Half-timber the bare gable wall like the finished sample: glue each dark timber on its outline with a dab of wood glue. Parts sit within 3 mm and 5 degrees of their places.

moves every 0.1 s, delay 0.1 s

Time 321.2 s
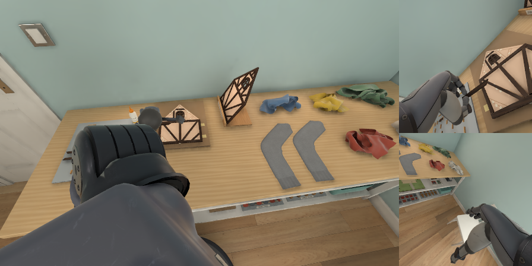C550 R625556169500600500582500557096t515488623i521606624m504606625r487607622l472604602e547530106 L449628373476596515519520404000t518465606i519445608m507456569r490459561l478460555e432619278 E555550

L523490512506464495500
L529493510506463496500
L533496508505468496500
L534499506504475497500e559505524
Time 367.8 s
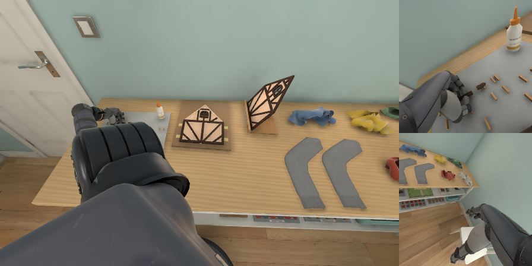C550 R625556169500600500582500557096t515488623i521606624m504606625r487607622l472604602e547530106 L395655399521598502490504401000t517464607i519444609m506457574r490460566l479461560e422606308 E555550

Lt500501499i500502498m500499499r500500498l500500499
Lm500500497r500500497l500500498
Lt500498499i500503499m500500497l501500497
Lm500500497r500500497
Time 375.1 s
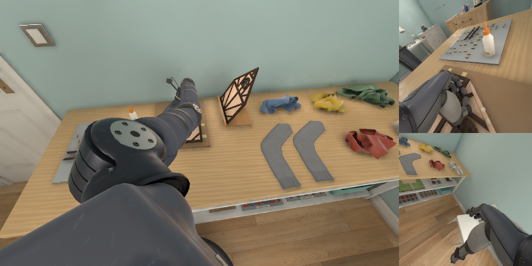C550 R625556169500600500582500557096t515488623i521606624m504606625r487607622l472604602e547530106 L458655406479597509557505582000t517465606i519445608m507457569r490459561l479460555e490590346 E555550

Lt500499500
Li500501500
Lt500501500i500499500
Lt500503500i500498500
Lt500504502i499496500
Lt500504500i499496500
Li499496500
Lt500503500
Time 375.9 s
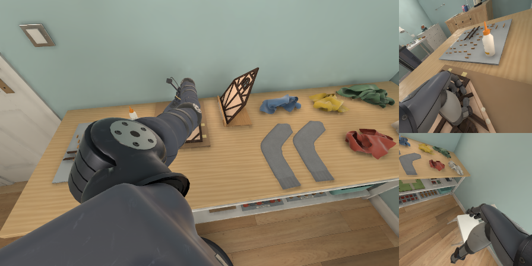C550 R625556169500600500582500557096t515488623i521606624m504606625r487607622l472604602e547530106 L458655406479597509557504582005t517469605i518441607m506457569r490459561l479460555e490590346 E555550

L500501500
L501498501t500503501i500499501
L502494502501500499500
L504494506504501497500t500501500
L507498509506502496500t500497500i500499500m500500503r500500502l500500502
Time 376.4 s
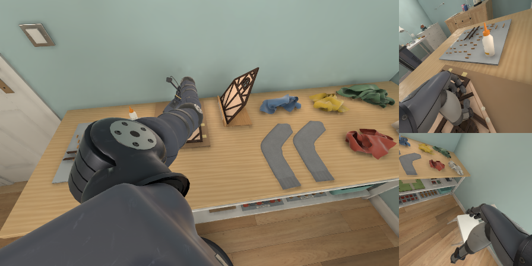C550 R625556169500600500582500557096t515488623i521606624m504606625r487607622l472604602e547530106 L459653407482598512557501582008t517471606i518440608m506457569r490459561l479460555e492590345 E555550

L505500507504501497500m500500504
L501502503t500497500m500500504r500500502
L499504501m500500503r500500502l500500502
L500505500r500500502
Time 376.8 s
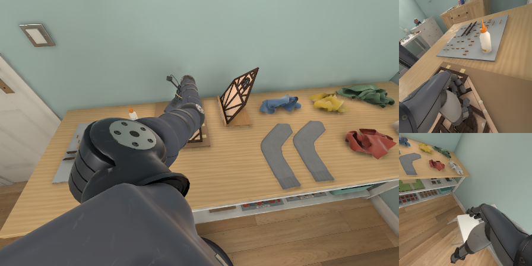C550 R625556169500600500582500557096t515488623i521606624m504606625r487607622l472604602e547530106 L460654409484598515558497582005t518468606i518439608m506457573r490459564l478460558e492590345 E555550

Lr500500502
L500502500l501501501
hold
Li499499501
L500501500
L499492499
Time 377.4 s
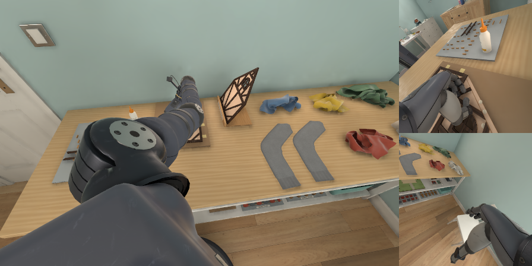C550 R625556169500600500582500557096t515488623i521606624m504606625r487607622l472604602e547530106 L460654409484598515558497582004t517467606i518439607m507457574r490459566l479461559e492590345 E555550

L496482498500502500500
L490471496500507500500
L486466494499513501500
L481466492498518501500
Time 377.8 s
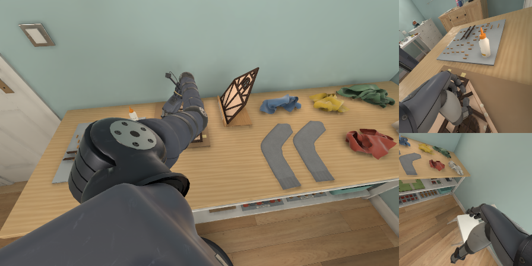C550 R625556169500600500582500557096t515488623i521606624m504606625r487607622l472604602e547530106 L457645408486598516564497577005t517467606i518438608m507457574r490459566l479461559e497594340 E555550

L477469491497522501500e509516483
L474472491497524501500
L472475490496525500500
L470478489497526500500
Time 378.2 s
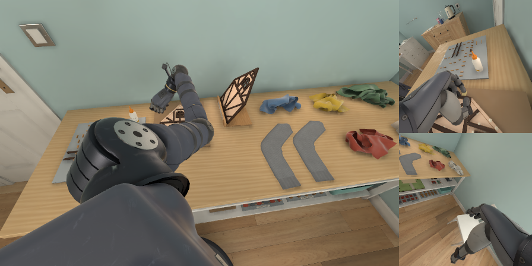C550 R625556169500600500582500557096t515488623i521606624m504606625r487607622l472604602e547530106 L447632404490598516585500552005t517467606i518438608m507457574r490459566l479461559e499601333 E555550

L467481489497527500500
L465484488497528500500
L463487488498529500500
L462491488499529499500
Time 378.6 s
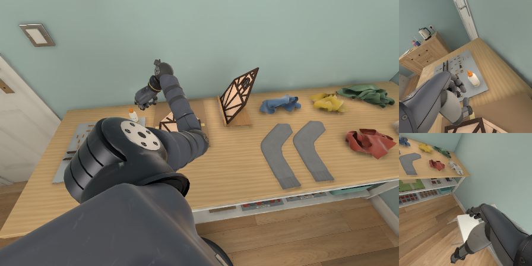C550 R625556169500600500582500557096t515488623i521606624m504606625r487607622l472604602e547530106 L433624399498599515599500514005t517467606i518438608m507457574r490459566l479461559e493609328 E555550

L460494488499529499500
L458498487499530499500
L456502487499532499500e460513492
L455506487501532499500e455512490
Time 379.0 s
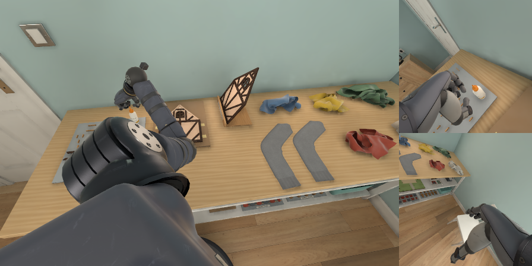C550 R625556169500600500582500557096t515488623i521606624m504606625r487607622l472604602e547530106 L416623394506599513595498470005t517467606i518438608m507457574r490459566l479461559e478614325 E555550

L455511487502533499500
L455517488502534499500
L455523488503534499500
L457530489504533499500
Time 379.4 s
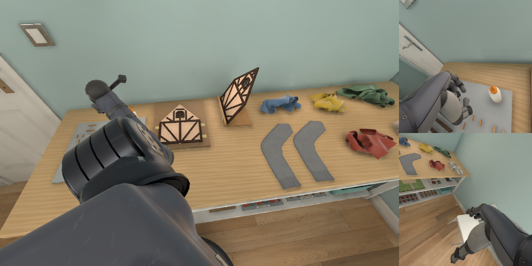C550 R625556169500600500582500557096t515488623i521606624m504606625r487607622l472604602e547530106 L394630387514599510564498423005t517467606i518438608m507457574r490459566l479461559e457616320 E555550

L460536490504533500500
L466539492504530501500
L473540494504526501500
L483535496503519500500
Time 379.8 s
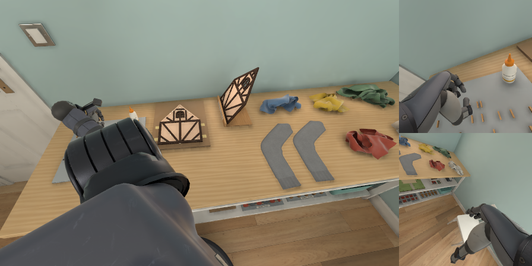C550 R625556169500600500582500557096t515488623i521606624m504606625r487607622l472604602e547530106 L380643384517598508529503404005t517467606i518438608m507457574r490459566l479461559e438613313 E555550

L490527498502512500500
L496515499
hold
L501501499500500501500
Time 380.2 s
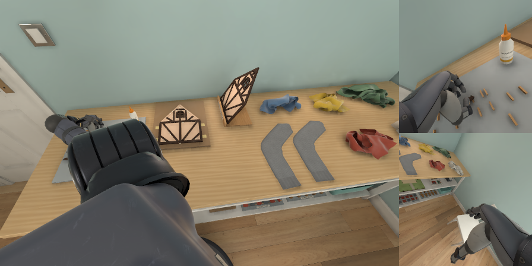C550 R625556169500600500582500557096t515488623i521606624m504606625r487607622l472604602e547530106 L376652383519598508514506401005t517467606i518438608m507457574r490459566l479461559e433611312 E555550

hold
hold
L501503499
L501506499499500499500
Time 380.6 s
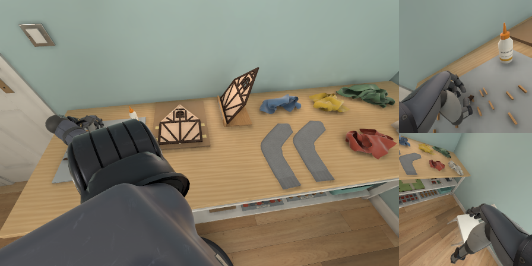C550 R625556169500600500582500557096t515488623i521606624m504606625r487607622l472604602e547530106 L376653383518598508514506401005t517467606i518438608m507457574r490459566l479461559e433612312 E555550

L501507499
L500506500
L500504499
hold
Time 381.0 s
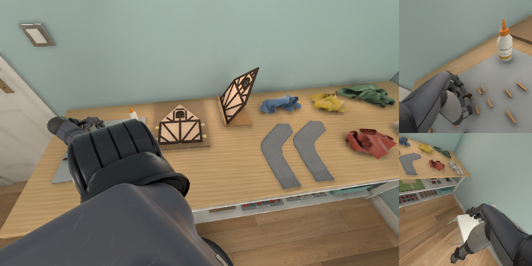C550 R625556169500600500582500557096t515488623i521606624m504606625r487607622l472604602e547530106 L376655383519598507514505401005t517467606i518438608m507457574r490459566l479461559e433612312 E555550

L500500500
hold
Lt500496500i501505499
Lt500495500
Li501505500
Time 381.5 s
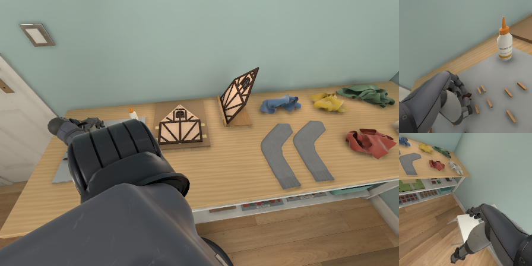C550 R625556169500600500582500557096t515488623i521606624m504606625r487607622l472604602e547530106 L376655383519598507514505401000t517465606i519442608m507457574r490459566l479461559e433612312 E555550

Li500505500
Lt500503500i499500500
Lt500501499i500502498m500500499r500500499l500500499
Lm500500497r500500497l500500498
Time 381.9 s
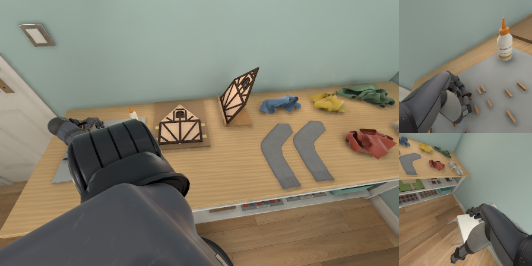C550 R625556169500600500582500557096t515488623i521606624m504606625r487607622l472604602e547530106 L376655383519598508514505401000t517465606i519444607m507457573r490460565l479461559e433612312 E555550

Lt500498499i500503499l500500497
Lm500500497r500500497
Lm500500497r500499498l500499498
Lr500499498
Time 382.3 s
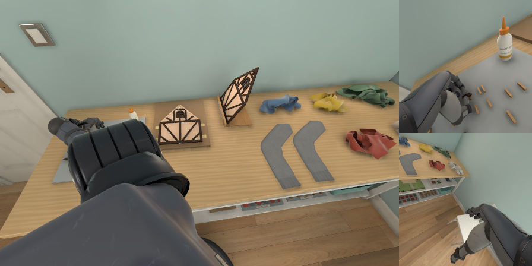C550 R625556169500600500582500557096t515488623i521606624m504606625r487607622l472604602e547530106 L376655383519598508514505401000t517465606i519445607m507457570r490459562l478460556e433612312 E555550

L500499500
L500493500l501500499
L502485501e503499504
L506473503e505500506
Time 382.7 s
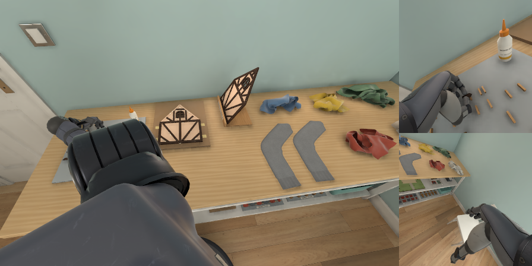C550 R625556169500600500582500557096t515488623i521606624m504606625r487607622l472604602e547530106 L377651383519598508514505401000t517465606i519445608m507457569r490459561l479460555e434612312 E555550

L512463505e507501507
L519454508500496499500e513502509
L526448511500491498500
L534449515500486498500
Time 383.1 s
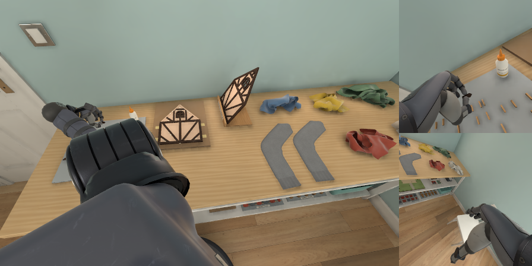C550 R625556169500600500582500557096t515488623i521606624m504606625r487607622l472604602e547530106 L386630387519598510523505403000t517465606i519445608m507457569r490459561l479460555e439612316 E555550

L540452518500483498500
L545457521501480497500
L549464523501478497500
L553472525500477497500
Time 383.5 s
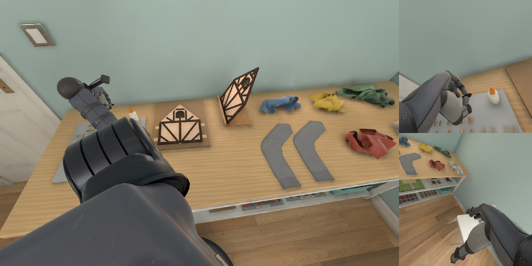C550 R625556169500600500582500557096t515488623i521606624m504606625r487607622l472604602e547530106 L403615395518597515548505412000t517465606i519445608m507457569r490459561l479460555e453614323 E555550

L555479527500476497500
L557490528499475498500
L558498529499474498500
L558507529500474499500
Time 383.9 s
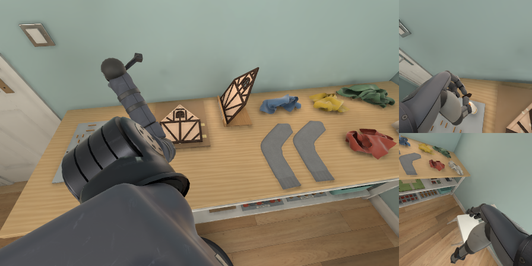C550 R625556169500600500582500557096t515488623i521606624m504606625r487607622l472604602e547530106 L428609407514597521577502436000t517465606i519445608m507457569r490459561l479460555e472613328 E555550

L556516528500474500500
L552524526499475500500
L547530525500476500500
L542536523500478501500
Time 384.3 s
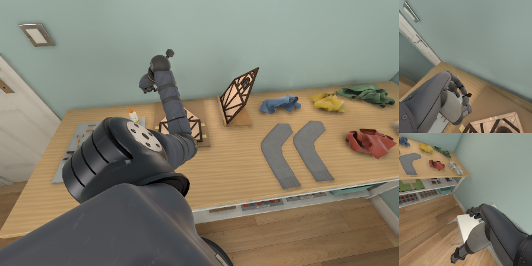C550 R625556169500600500582500557096t515488623i521606624m504606625r487607622l472604602e547530106 L450618419506597524595502469000t517465606i519445608m507457569r490459561l479460555e490609329 E555550

L538540520500479501500
L532543517500480501500
L528545515500481501500
L522545513500483501500
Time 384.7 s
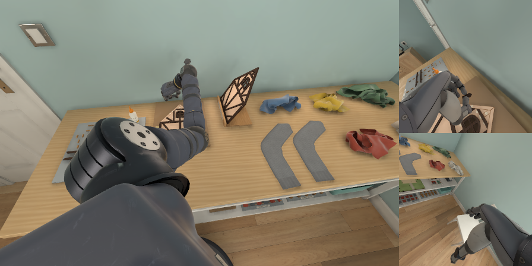C550 R625556169500600500582500557096t515488623i521606624m504606625r487607622l472604602e547530106 L465637427496597524600504498000t517465606i519445608m507457569r490459561l479460555e496602334 E555550

L517542510500486501500
L512535506500491500500
L507526503501495499500
L503514501
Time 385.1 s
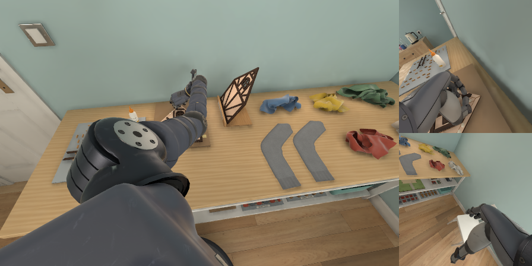C550 R625556169500600500582500557096t515488623i521606624m504606625r487607622l472604602e547530105 L471653430492597524599505514000t517465606i519445608m507457569r490459561l479460555e494594342 E555550

L501505500500499500500
hold
hold
L500502501
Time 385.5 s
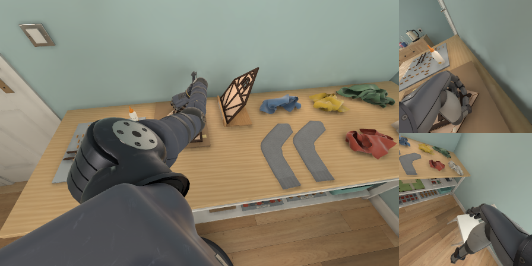C550 R625556169500600500582500557096t515488623i521606624m504606625r487607622l472604602e547530106 L471653430491597524599505514000t517465606i519445608m507457569r490459561l479460555e493593343 E555550

L499503501499500500500
L499503501
L500503500
L500502499
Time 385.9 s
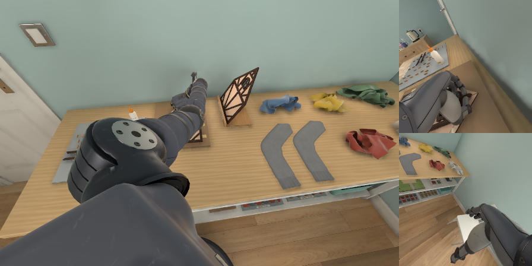C550 R625556169500600500582500557096t515488623i521606624m504606625r487607622l472604602e547530106 L470655430491597523599505514000t517465606i519445608m507457569r490459561l479460555e492591344 E555550

hold
L500502499
L500503499
hold
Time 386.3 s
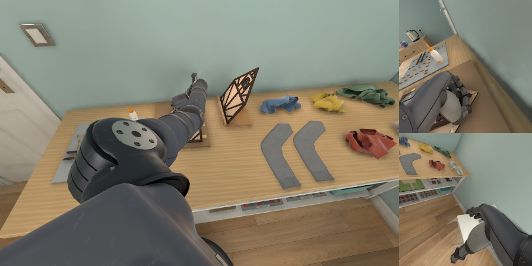C550 R625556169500600500582500557096t515488623i521606624m504606625r487607622l472604602e547530106 L470655430491597523599505514000t517465606i519445608m507457569r490459561l479460555e492591344 E555550

hold
Lt500498500
Lt500499500i500501500
Lt500501500i500499500
L500501500t500503500i500498500
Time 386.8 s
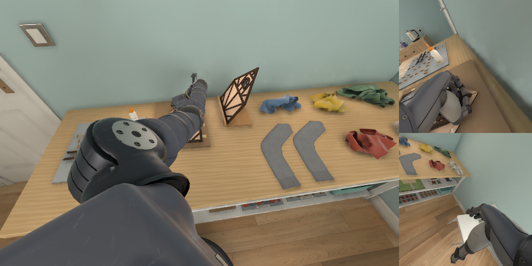C550 R625556169500600500582500557096t515488623i521606624m504606625r487607622l472604602e547530106 L470655430491597523599505514000t518465606i519445608m507457569r490459561l479460555e492592344 E555550

Lt500505502i500496500
Lt500504501
Lt500504501
Lt500503500
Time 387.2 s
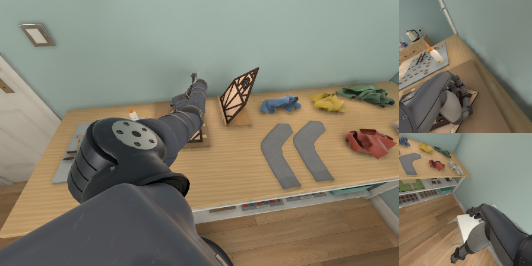C550 R625556169500600500582500557096t515488623i521606624m504606625r487607622l472604602e547530106 L470655430491597523599505514005t518468606i519441608m507457569r490459561l479460555e492592344 E555550

L501500500t500503500
L501497500500500499500
L502493500500500498500
L507493501501501495500t500499501i499498500m500500502r500500502l500500502
